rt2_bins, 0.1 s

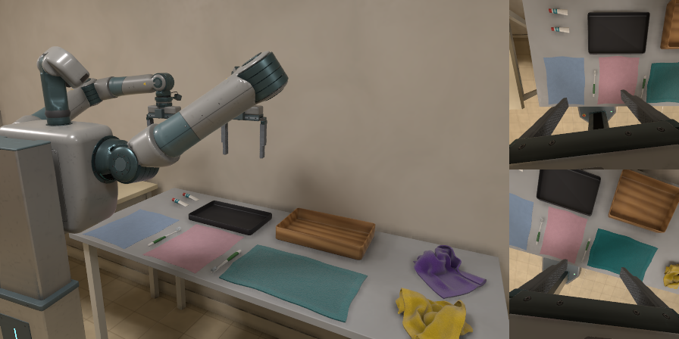R 433 -418 1225, 0 0 -100, 0 -100 0, 128. L 523 -37 1196, 0 0 -100, 0 -100 0, 128. Base. Camera -725 -903 1532, 90 34 -28, 36 -93 1

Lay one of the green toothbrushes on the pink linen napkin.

0 128 128 128 128 128 128 0 128 128 128 128 128 128 0 138 141 120
